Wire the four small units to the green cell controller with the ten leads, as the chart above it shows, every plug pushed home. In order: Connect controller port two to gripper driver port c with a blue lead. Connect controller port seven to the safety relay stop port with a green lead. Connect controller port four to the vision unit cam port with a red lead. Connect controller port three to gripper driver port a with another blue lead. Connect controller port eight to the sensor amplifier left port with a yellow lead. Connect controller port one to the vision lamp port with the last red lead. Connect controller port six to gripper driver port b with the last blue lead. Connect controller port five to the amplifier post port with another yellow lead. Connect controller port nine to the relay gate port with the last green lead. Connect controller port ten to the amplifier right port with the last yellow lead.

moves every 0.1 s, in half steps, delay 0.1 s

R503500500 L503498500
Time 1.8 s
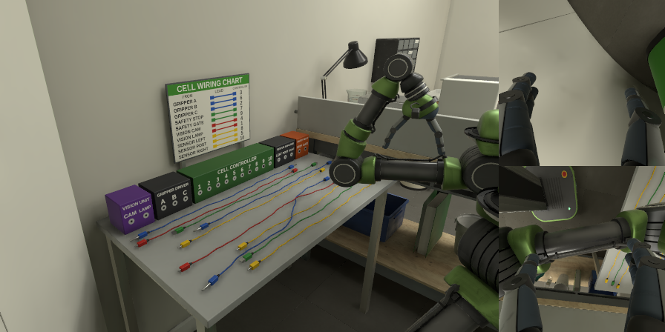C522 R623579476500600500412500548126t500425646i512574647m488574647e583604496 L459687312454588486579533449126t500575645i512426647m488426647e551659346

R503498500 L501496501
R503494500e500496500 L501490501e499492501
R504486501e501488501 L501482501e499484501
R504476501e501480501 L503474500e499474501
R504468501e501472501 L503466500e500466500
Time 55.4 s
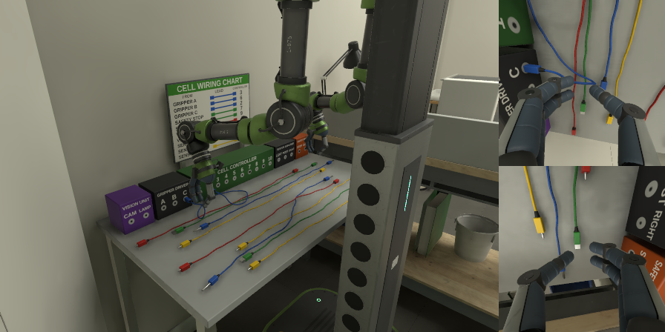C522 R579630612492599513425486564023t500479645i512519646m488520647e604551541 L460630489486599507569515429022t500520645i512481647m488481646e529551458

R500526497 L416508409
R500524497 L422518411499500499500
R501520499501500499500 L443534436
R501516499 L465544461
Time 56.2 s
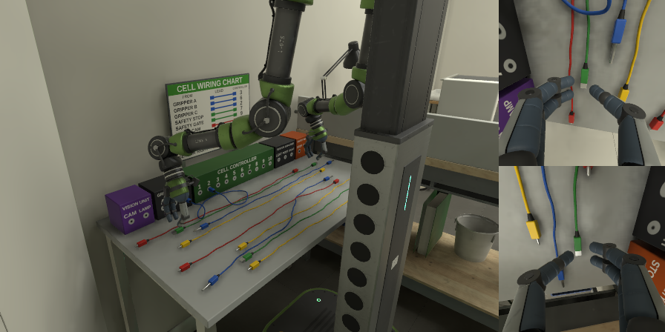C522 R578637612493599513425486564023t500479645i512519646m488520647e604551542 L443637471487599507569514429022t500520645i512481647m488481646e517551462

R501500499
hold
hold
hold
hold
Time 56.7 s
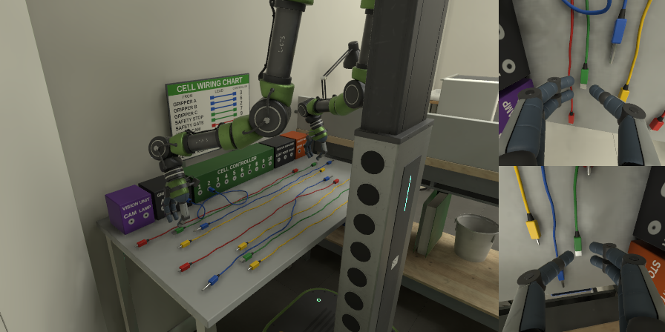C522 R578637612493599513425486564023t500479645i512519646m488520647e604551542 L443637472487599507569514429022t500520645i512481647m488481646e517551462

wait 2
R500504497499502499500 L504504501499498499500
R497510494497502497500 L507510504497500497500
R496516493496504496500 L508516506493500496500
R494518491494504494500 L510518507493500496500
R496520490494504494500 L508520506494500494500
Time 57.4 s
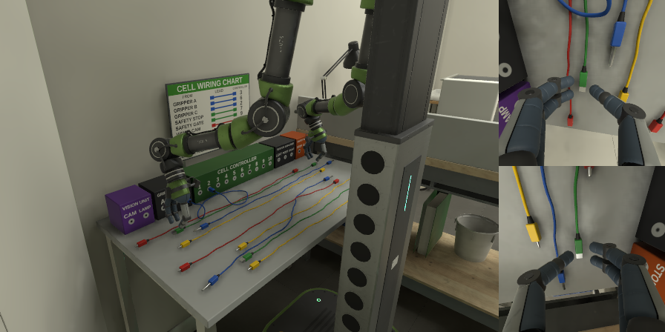C522 R578638612495599512425488565023t500479645i512519646m488520647e603551543 L443639472488599505569511429022t500520645i512481647m488481646e516550462

R496520490494502494500 L508520506496500496500
R497522491 L506520503497500497500
R499522496497502497500 L506522503497500497500
R500524497 L504522501
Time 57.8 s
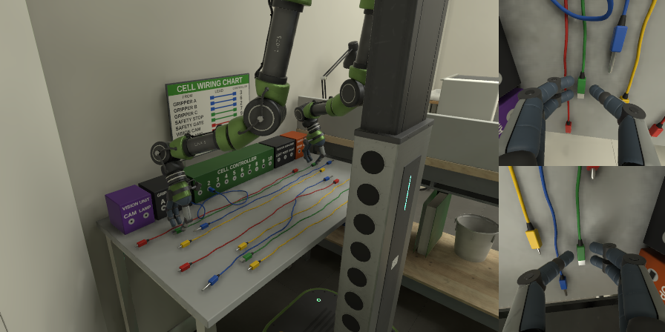C522 R577642610498600509426492567023t500479645i512519646m488520647e602551546 L445642473491600502569508428022t500520645i512481647m488481646e514550463

R500522497 L503522500
R501516499 L500516500
hold
Lt500501501
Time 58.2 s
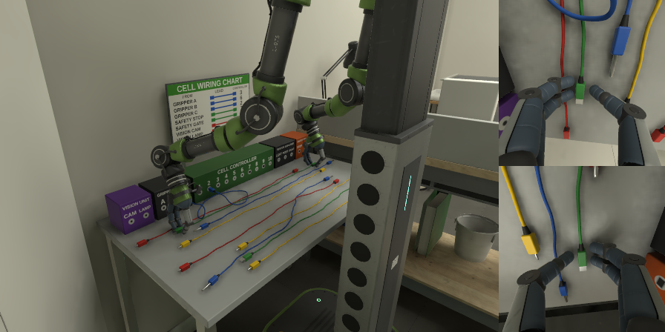C522 R577645610499600509426493567023t500480645i512519646m488520647e600550548 L445645473492600501570506428022t500520645i512481647m488481646e511549464

R500504500t500502501i500496500m500495500 Lt500498501i500504500m500504500
Rt500503501i500495500m500494500 Lt500497501i500505500
Rm500494500 Lt500497501i500505500m500505500
Rt500504500i500495500m500495499 Lt500496500i500505500m500505500
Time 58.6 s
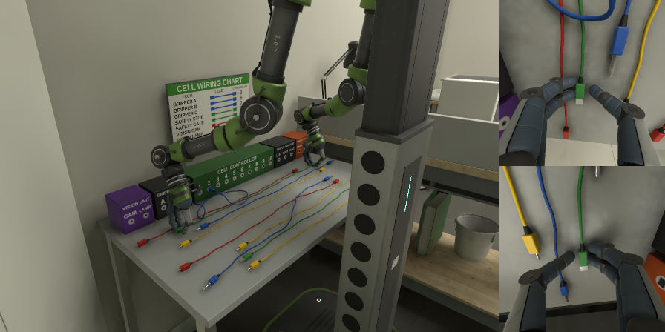C522 R577645610499600508426494567017t500482645i512516646m488515647e600550548 L445645473492600501570506428017t500518645i512484647m488484646e511549464

Rt500504500 Lt500496500i500504500
Rt500504500 Lt500496500
Rt500502499i500498499m500497499 Lt500496499i500503499m500503499
Rt500506498i500494498m500493498 Lt500491497i500507497m500507497
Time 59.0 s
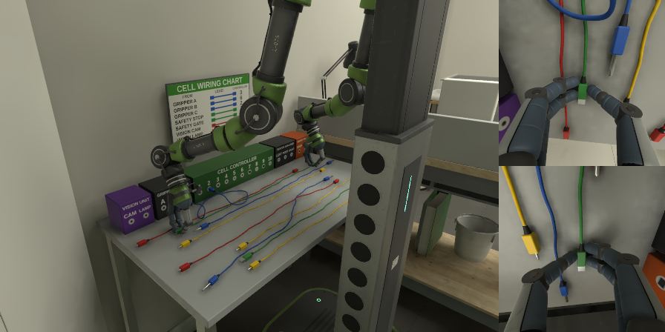C522 R577645610499600508426494567010t500485645i512513647m488512646e600550549 L445645473492600501570506428011t500515645i512487647m488487647e511549464

Rt500511495i500490496m500489496 Lt500487495i500511496m500510496
Lt500489496i500510496
Rt500511496
Rt500510496i500493497
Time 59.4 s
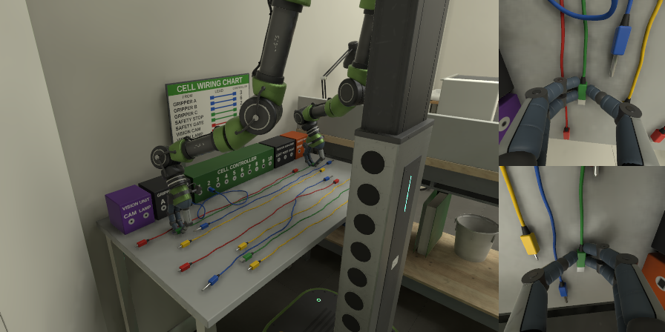C522 R577645610499600508426493567007t500487644i512510646m488510646e600551549 L445645473492600501570506428008t500514644i512489646m488489646e511549464

Lm500508497
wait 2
R499496499 L501500501
R499490496 L503494500
R499484496 L504488501t500490496
R499482496t500506499i500496499m500494498 L504482501
R499480496 L504478501t500492497i500507497m500506498
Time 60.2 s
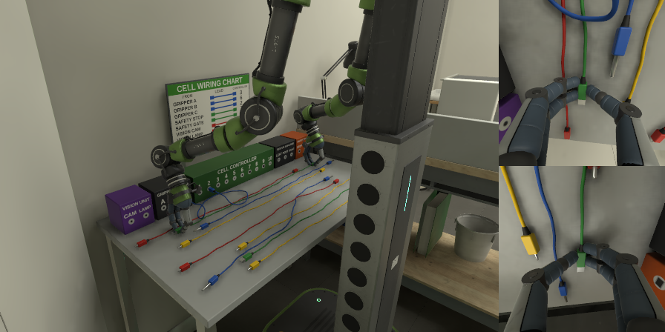C522 R576644610499600509426493567007t500487644i512510646m488510646e601551548 L445645474492600501570506428008t500514644i512489646m488489646e512550464

R499480496 L504478501t500494498i500506498m500505498
R499480496t500506498 L504480501
R500482497t500505498i500496498m500495498 L504482501
R500486497t500504498i500497498 L504486501t500494498
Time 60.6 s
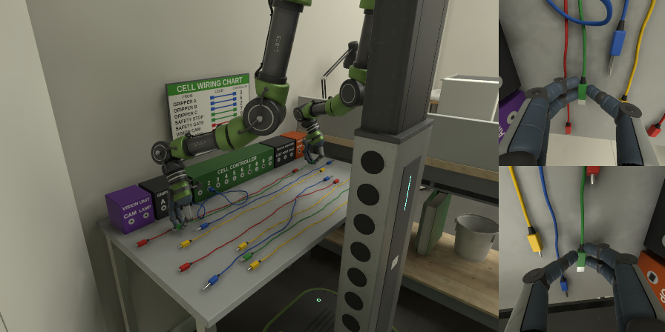C522 R576641609499600509426493567007t500486645i512511646m488511646e601551546 L445641474491600501569507428008t500514644i512488646m488489646e514550463

Rt500503499i500497499
Ri500498499m500496498
Ri500497499
Rt500504498
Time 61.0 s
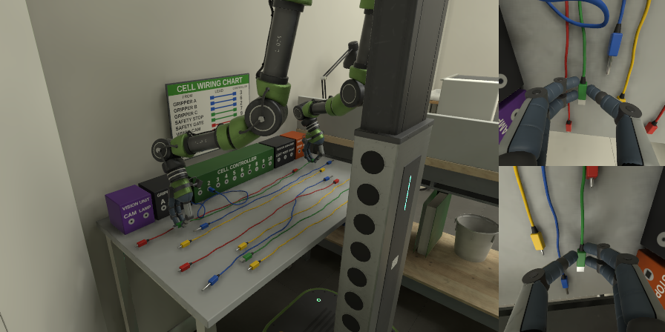C522 R576639609499600509426493567008t500486645i512511646m488511646e602551545 L446640474492600501570507428008t500514644i512488646m488489646e515550463

hold
R500492497500494500500 L501490501500504500500
R496476493500484500500t500505498i500496499m500494498 L507474504500514500500
R492460491500472500500t500506498i500495499 L518460519500526500500
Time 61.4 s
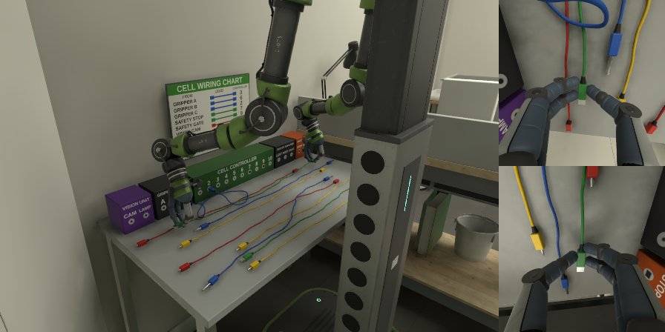C522 R576639609499600509426493567008t500486644i512511646m488511646e602551545 L446640474492600501569507428008t500514644i512488646m488489646e515550463

R490452490500462500500m500493498 L534452534500536500500
R493458496500454500500 L552458559500542500500
R499472507499450499500i500496498m500494498 L568470581500546500500
R503484517499450499500 L581484597500548500500
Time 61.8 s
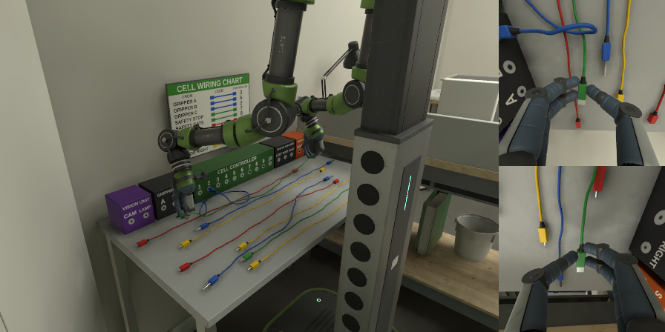C522 R574633608497600508415493553007t500486644i512511646m488510646e603551542 L449633479492600503557507418008t500514644i512488646m488489646e521551462

R504494521500448497500 L588492607500548500500t500493497i500507497
R505496523501448499500t500505499i500497499m500495498 L591496610501548499500t500492497i500508497m500506498
R505496523501448499500 L592498611501548499500t500491497m500507498
R505496523501448499500 L591498610501548499500t500491496m500508497
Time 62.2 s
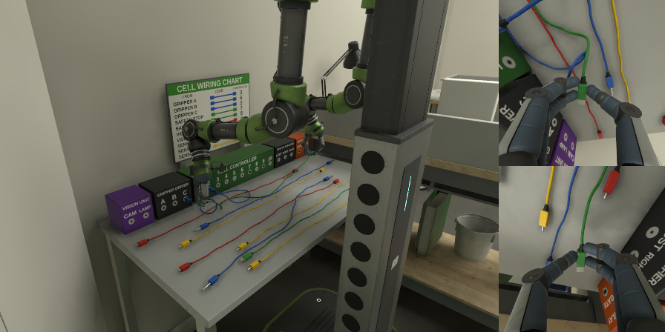C522 R574631611496600507404494527007t500486644i512511646m488510646e604551541 L462631495492600504533506406008t500514644i512489646m488489646e527551460

R507496521501448499500 L591498610501548499500
R504496521501448499500t500504498i500497499m500496498 L591496610501546499500
R504496521499450499500i500498499 L591496610501546499500
R504496521499450499500m500496499 L592496611501546499500
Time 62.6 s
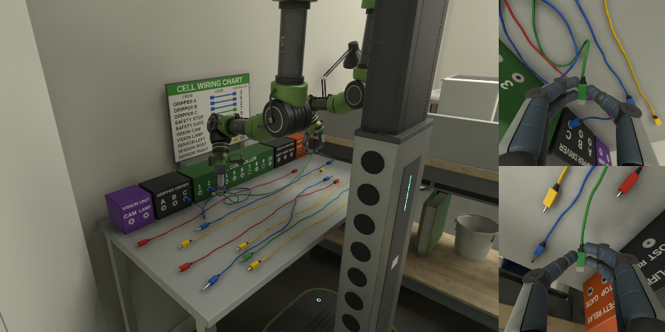C522 R575631615495600505400495498008t500486645i512511646m488510646e604551540 L477631513494600505508506400008t500514644i512488646m488489646e528551460

R505496523499448499500t500504499 L591496613501548499500t500491497
R505496523501448499500i500497499 L591496613501548499500i500509497
R505496523501448499500t500505499i500496499m500495498 L591496613503548497500
R504496521501448499500 L589496611500548497500
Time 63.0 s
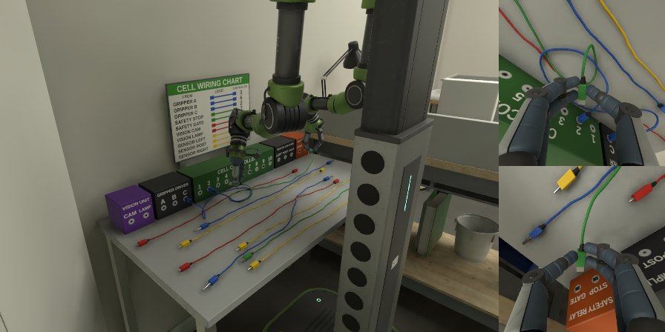C522 R576630618494600503405495471008t500486645i512511646m488511647e605551540 L491630531495600506482505402008t500514644i512488646m488489646e526551466

R505496523501448499500 L589496611500548497500
R505498520501450499500t500504499i500497499 L585498607501546499500
R504500518501454499500t500503499 L578500597501544499500
R501504516500458500500i500498499m500496499 L563504578501540499500i500507497m500507498
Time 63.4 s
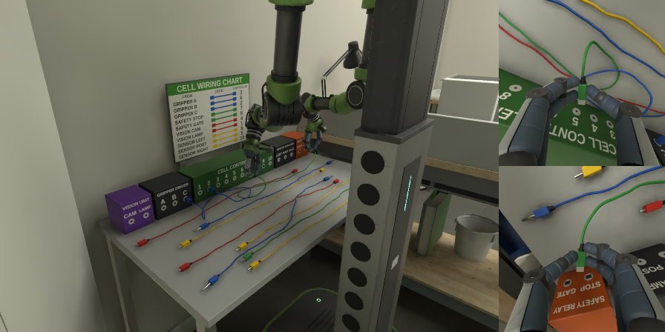C522 R576630622495600501417496445008t500486645i512511647m488510646e605551539 L505630549498600507457505410008t500514644i512489647m488489646e526549479

R500512511500464500500t500503499m500497499 L542512557501534499500t500492497
R497520508500468500500 L519520534501530499500t500495499i500505498m500504499
R494526506501472499500t500502499 L504526518501528499500m500504498
R493528504501472499500i500498499 L496528510501526499500
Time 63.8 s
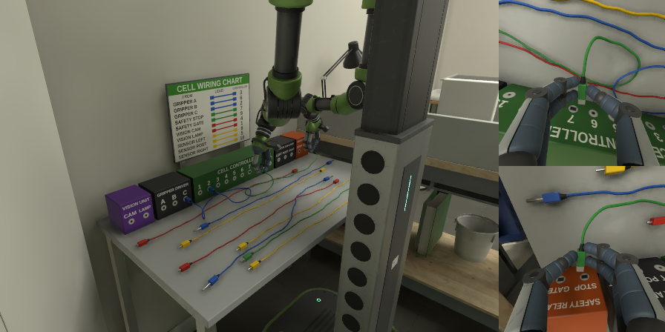C522 R576632625495600500430496428008t500486645i512511647m488511647e605551538 L513632560500600507440506420008t500514644i512488647m488489647e527547488

R491526503501474499500 L493528507500524500500t500495498i500504498
R494520503501480501500t500503499 L493522504500518500500m500503499
R496512501
Rt500504499
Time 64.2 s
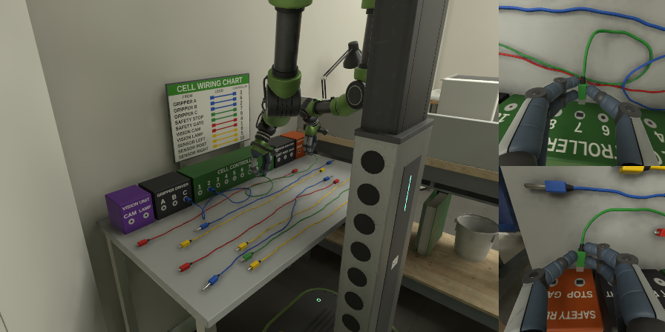C522 R575636626496600499441497419008t500485645i512511646m488511647e605551539 L512636562501600507430506429009t500514645i512488646m488488646e527546490

Rm500496499 Li500505498m500504498
Rm500496498
hold
Lt500495498m500505498
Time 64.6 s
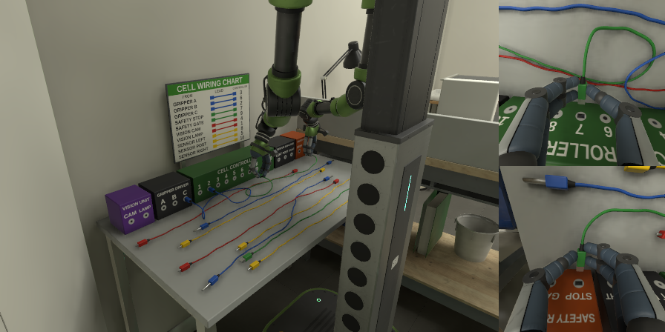C522 R575637626495600499443497418008t500486645i512512646m488511647e605551539 L512637562501600507428506431009t500514645i512488646m488488646e527546491

Lt500494498i500506498
hold
hold
R494498503501500499500 L494498503
R490496507 L489498508501502499500
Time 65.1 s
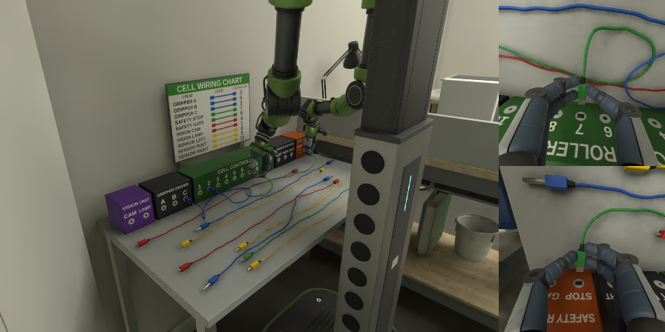C522 R575637626495600500443497418008t500486645i512512646m488510646e605551539 L512637562501600507428506431009t500514645i512488646m488488646e527546491

R484496513503498497500 L484498513
R484496515 L483500514
R483498517504498499500 L483500514
R484498515 L483498514501502501500
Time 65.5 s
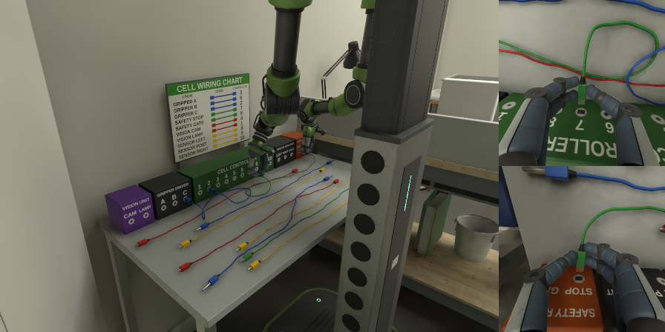C522 R573637628496600501444498417008t500486645i512512646m488510646e604551541 L510637564502600508428507431009t500514645i512488646m488488646e527545492

R483498514 L483498514
R483498514501500499500 L481498513
R483498514 L481498513
R481498515 L481498515
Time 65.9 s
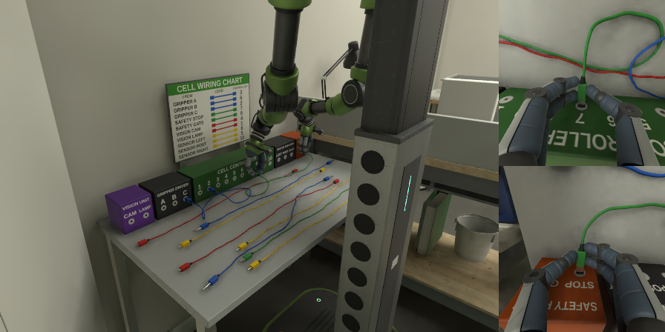C522 R570637631496600502444500417008t500486645i512512646m488510646e602551544 L507637566502600508427507432009t500514645i512488646m488488646e526544495

R481498515 L483498517
R480498517t500505498i500497499 L480498517t500492497i500507497m500506498
R479496518t500509496i500493498m500492497 L479498518t500487494i500511495m500510496
R479496521t500514494i500489496m500488496 L477498520t500483492i500514494m500513495
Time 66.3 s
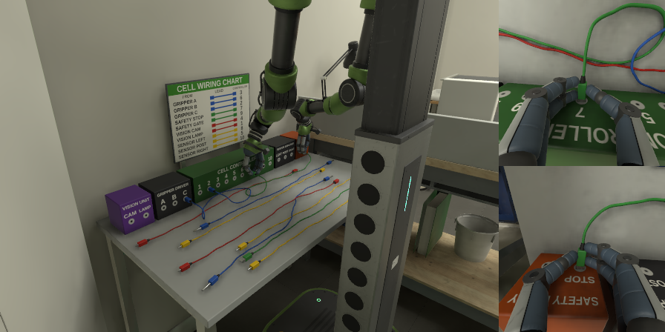C522 R568637633497600501444500417008t500486645i512512647m488511646e600551547 L505637569502600508427506432008t500514644i512488646m488488646e525542499

R480496520t500515493i500486495m500487495 L484500515t500482491i500516493m500515494
Rt500515493i500486494m500486494 Lt500482491
Rt500514493 Li500517493m500516493
Rm500487494 L487498513503498500500t500482491
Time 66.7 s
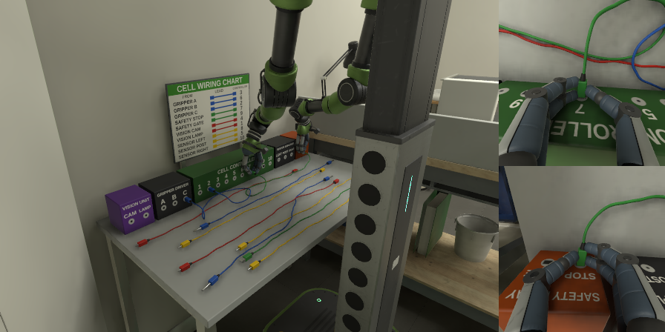C522 R567637634497600501444499417006t500488644i512512646m488510646e599550550 L504637569502600507427506432007t500513644i512488646m488489646e524541501

hold
hold
hold
Rt500515493i500485494m500486494 L494498506t500486494i500513495m500512495
L500498500500500500500t500495498i500505498m500504498
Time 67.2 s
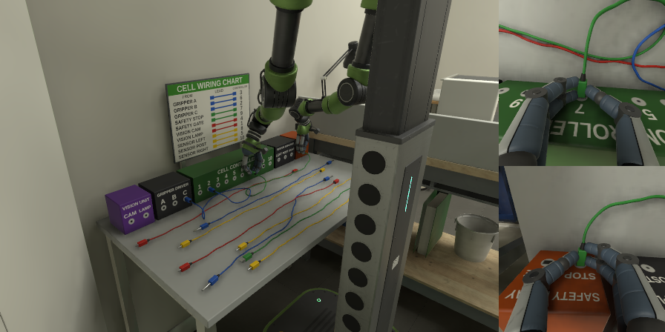C522 R567637634497600501444499417006t500487644i512512646m488510646e599550550 L504637569502600508427507432007t500513644i512488646m488488646e524541501

L501498499t500501500i500499500m500499500
Lt500502500i500498500m500498500
Lt500502500i500498500m500498500
Lm500498500
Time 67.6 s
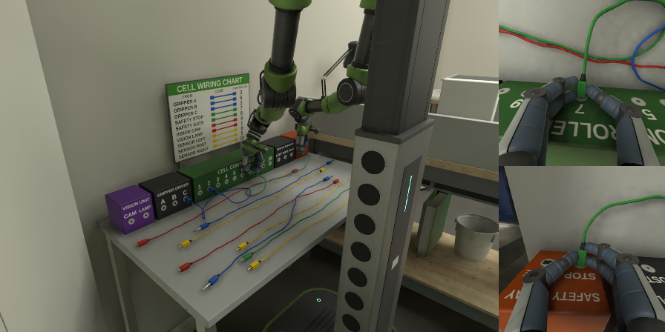C522 R567637634498600501444499417006t500488644i512512646m488510646e599550550 L504637569502600508427507432011t500515644i512486647m488487646e524542500

hold
hold
L499502499501502499500m500498500
L500502497503504497500
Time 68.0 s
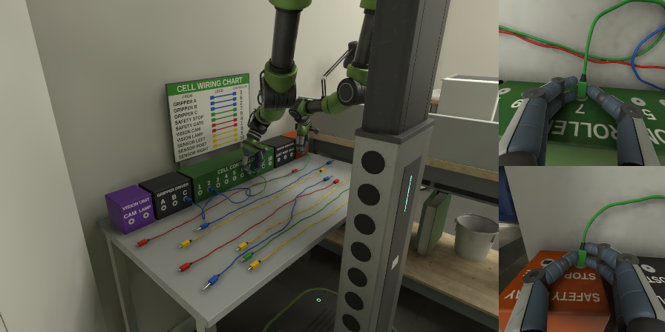C522 R567637634498600501444499417006t500488644i512512646m488510646e599550550 L504636569502600508427507432013t500516644i512485647m488486646e524542500

L503504494
L503504494503504497500
L504504496504506499500m500501500
L504504496504506499500m500501500
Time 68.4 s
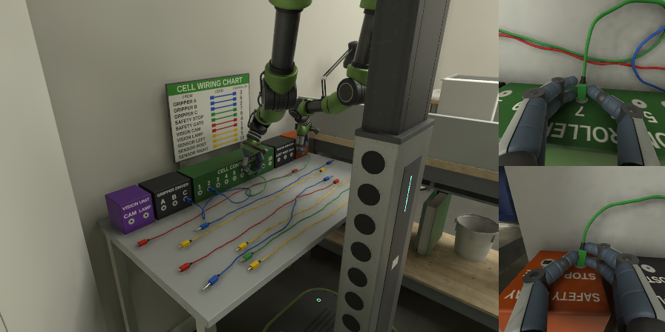C522 R567637634498600501444499417006t500488644i512512646m488510646e599550550 L505637568504600509425509434014t500516644i512485647m488484646e524543498

hold
L500502497501502499500
hold
Lt500503501i500504500m500503501
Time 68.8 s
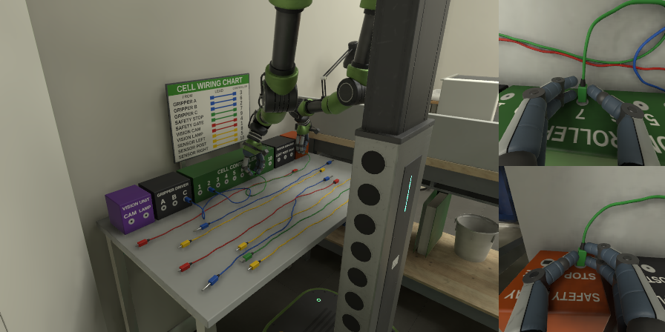C522 R567637634498600501444499417006t500488644i512512646m488510646e599550550 L505637568504599511424510436014t500516644i512485647m488485646e525544496

Li500505500
L500500500m500504500
Lt500498500i500502499m500502499
Lt500489497i500507497m500507497
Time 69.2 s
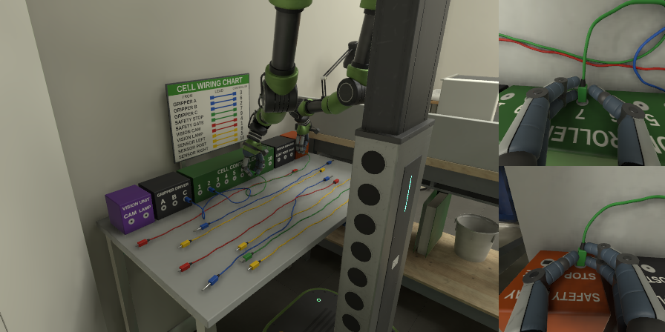C522 R567637634498600501444499417006t500488644i512512646m488510646e599550550 L505637568504599511424510436013t500519645i512489647m488488647e524544496

Lt500481492i500512494m500512494
Lt500482492i500514494m500514494
Lt500482492m500514494
L497498500t500483492
L491498506
L487498510i500514494
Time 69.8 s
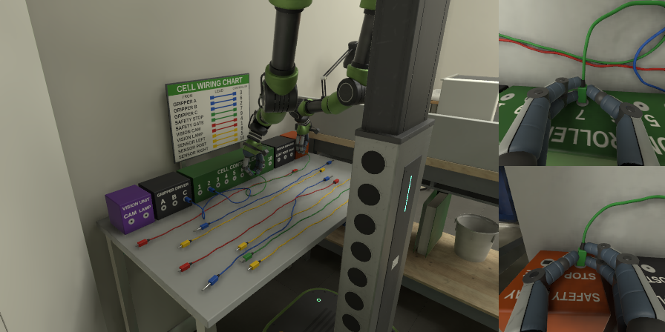C522 R567637634498600501444499417006t500488644i512512646m488510646e599550550 L505637568505599511424510436006t500514644i512491646m488490646e525544496

L483498517
L479498521t500482491i500515493m500515493
hold
L481498515
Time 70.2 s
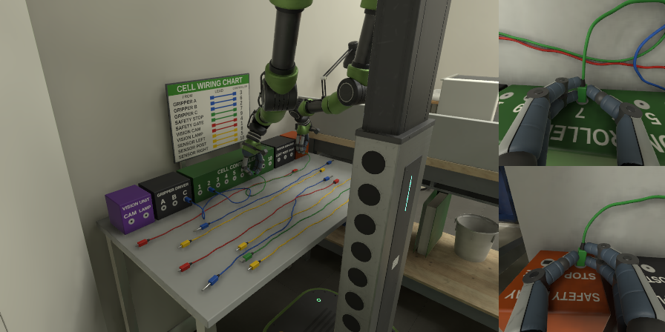C522 R567637634498600501444499417006t500488644i512512646m488510646e599550550 L505637569505599510424510436006t500513644i512491646m488490646e524543498

hold
Lt500482491
Lm500516493
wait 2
R493498504501500501500t500508497i500493497m500493497 L493498507501500501500t500484493i500514494m500514494
R500498497500500500500t500499500i500499500m500499500 L500498500500500500500t500493497i500505497m500505497
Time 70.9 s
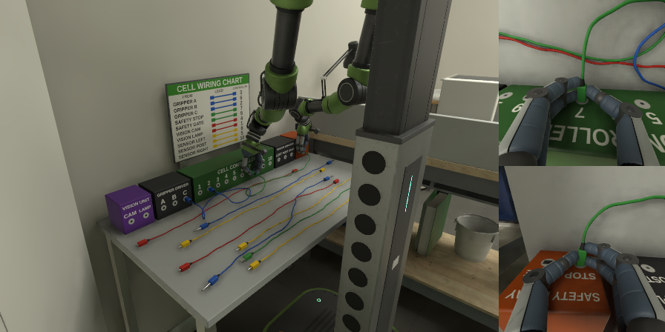C522 R567637634497600501444499417006t500487644i512512646m488510646e599550550 L504638569505599510424510436006t500513643i512490646m488490646e524542498

Rt500499500i500501500m500501500 L500498497t500504501i500494500m500495500
R500500497t500498500i500503500m500503500 Lt500507502i500490501m500491501
Rt500497500i500504500m500504500 Lt500508502i500490501m500491501
R504496496t500495500i500505500m500507500 L503496494i500493501m500494501
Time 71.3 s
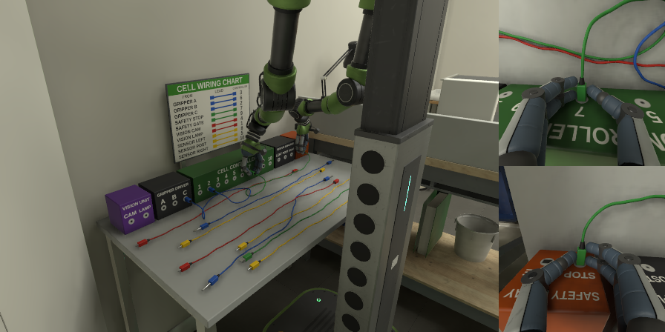C522 R567637634498600501444499417012t500484645i512515647m488512646e599550549 L504638569506599509424510436016t500518645i512484646m488484646e524543497

R514478486t500494500i500505500m500507500 L514478483t500502500i500498500m500498500
R523460475500502500500t500493501i500503500 L526458469500498500500
R529454452500510500500t500497501 L529454444500486500500t500499500
R528460437500520503500t500501501 L524462421503474500500
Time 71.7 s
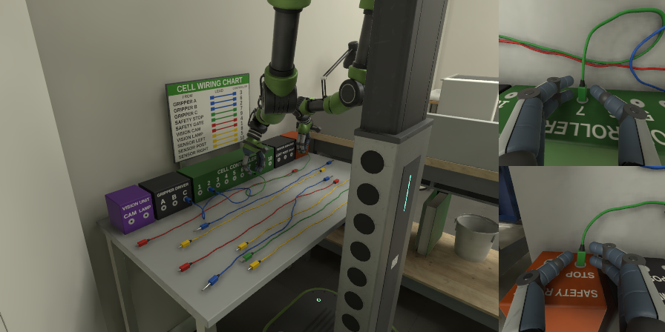C522 R569634632497600501443499418024t500478645i512519647m488519646e601551546 L506634567505599509424510436023t500521645i512480647m488481646e525544494

R521474427500532503500 L495478401503462500500
R509486429500540503500 L464490389501458499500
R498494441500544503500 L433496386500456500500
R488498453500544503500 L415500387500458500500
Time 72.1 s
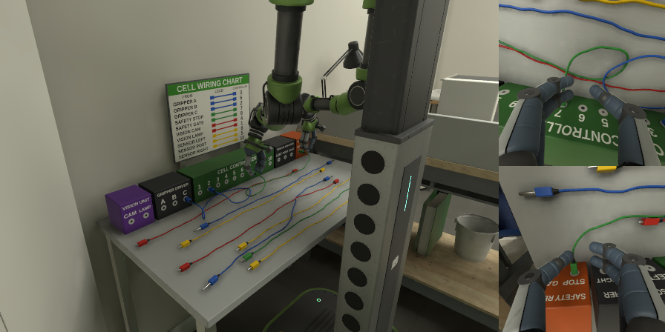C522 R572630621496600502430499428023t500479646i512519647m488520646e606551537 L505630552503599512438511423023t500520645i512480647m488481646e526549479

R482498464499546504500 L405500389500458500500
R481500469499546504500 L402498389500460500500
R481498469499546504500 L402498389500460500500
R481498469500546503500 L402498389500460503500
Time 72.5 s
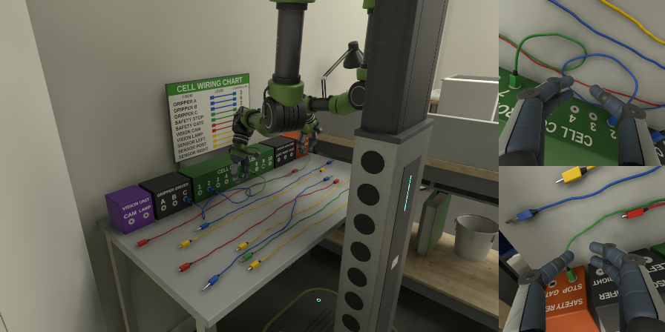C522 R569630615494600503415497448023t500480646i512519647m488520646e607551537 L490630535501599512457512410023t500520645i512480647m488481646e526551466

R481498469500546503500 L402498389500460503500
R479500470500546503500 L402498389500460503500
R479500470499544504500 L401498390500460503500
R479500470500544506500 L402500389499460501500
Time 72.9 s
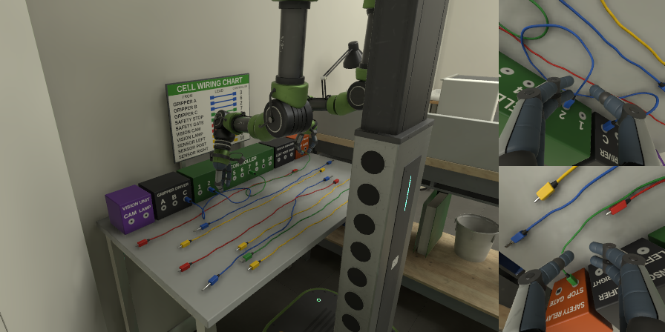C522 R566629611494600505404495471023t500480646i512519647m488520646e606551538 L475630517498599513478512403023t500520645i512480647m488481646e528551459

R481498469500544506500 L401500390499460501500
R481498469499546504500 L401498390499460501500
R481498469499546504500 L401498390500460503500
R482500470500546503500 L401498390500460503500
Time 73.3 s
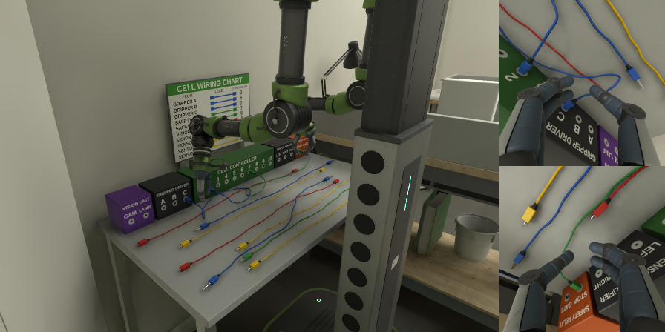C522 R563629606492599507400493495023t500480646i512519647m488520646e605551539 L459630500496599512499512401023t500520645i512480647m488481646e528551459

R481500469500546503500 L401498390500458503500
R481498471500546503500 L401498390499460501500
R479498470499546504500 L401498390499460501500
R481498471500544506500 L398498390499460501500
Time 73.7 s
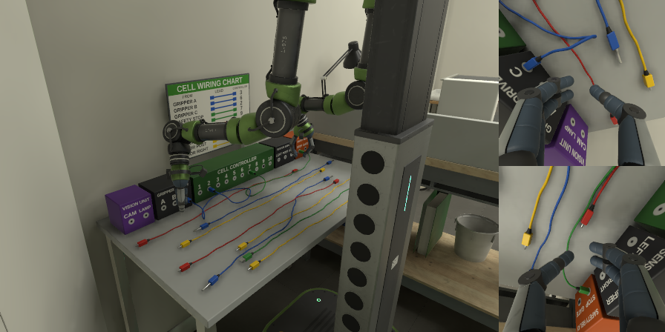C522 R559629602493599509403491521023t500480646i512519647m488520646e604551539 L443630483492599512521513403023t500520645i512480647m488481646e522551462

R481498469501544507500 L398498390499460501500
R482500470503544509500 L401498390499460501500
R485506473501542507500 L406500396500460500500
R489514480500538506500 L416506406501460501500
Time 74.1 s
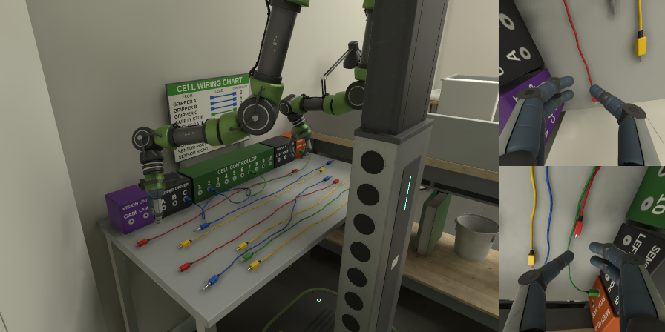C522 R556629597492599512411487544023t500480646i512519647m488520646e604551539 L427630465490599510542513410023t500520645i512480647m488481646e509549462

R493526487497536503500 L439518431501462501500
R497534494496532501500 L464530457499464501500
R499536499497528500500 L483538480499468501500
R503532500499522501500 L494536491499474501500
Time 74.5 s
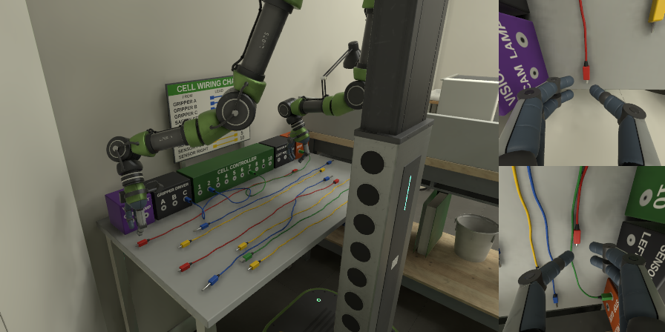C522 R554633595493599513421486560023t500480646i512519647m488520646e604551540 L417633455488599508560514421023t500520645i512480647m488481646e495545460

R504522499500516500500 L500524497500482500500
L503512500
hold
hold
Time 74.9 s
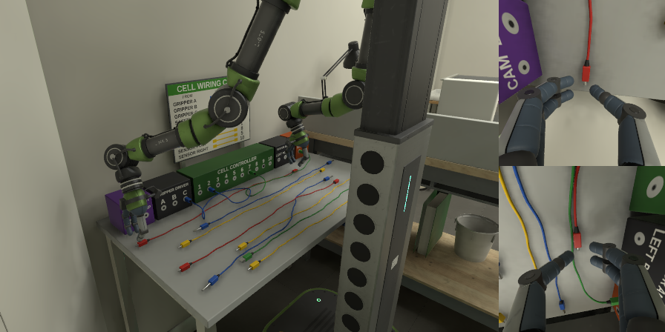C522 R554637595494599513427487567023t500480646i512519647m488520646e602551541 L416638454487599507567514427023t500520645i512480647m488481646e490543460

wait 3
R501500501
L503496500
R501500501
hold
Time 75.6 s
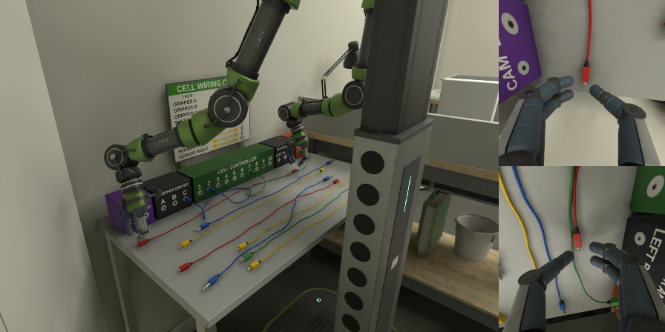C522 R554637595494599513427487567023t500480646i512519647m488520646e602551541 L416638454487599507567514427023t500520645i512480647m488481646e490543460

hold
R504504513497500500500t500501500 L506502503
R505510523494500497500t500504498i500497499m500498499 L507504504497500500500
R507516533494502494500t500501500i500499500m500499500 L510508507496500499500
R508520531493502493500t500503499i500498499m500498499 L508508509494500497500
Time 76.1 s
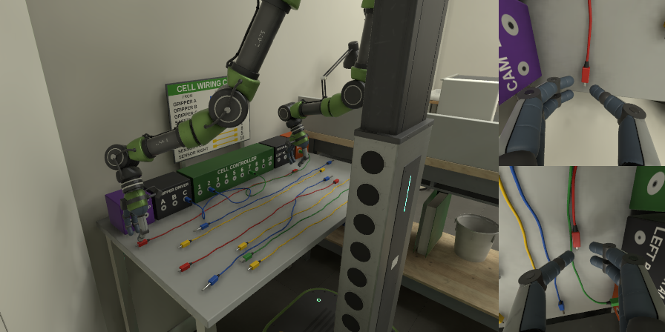C522 R555638596494599512427488567021t500481645i512519647m488519646e601551543 L417638454487599507567514427023t500520645i512480647m488481646e490543460

R507524527494502494500t500505499i500496499m500497499 L508508509
R507528518496502496500 L508508506496500496500
R508528506t500502500i500498500m500498500 L508508506
R510526496t500497501i500502501m500501501 L508508506497498497500
